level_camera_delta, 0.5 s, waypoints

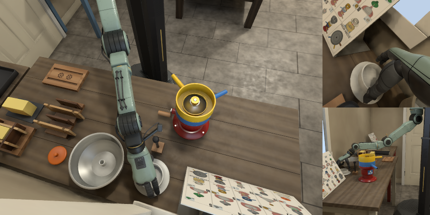R -91 793 111, 2 100 -7, 23 -7 -97, 115, tips 20 -13 147, 31 125 149, 8 126 150, -13 48 79. Base. Camera 847, -6 88 46, 100 6 0

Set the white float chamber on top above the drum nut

R499511500499500500500t500500500i500499500m500501500r500500499
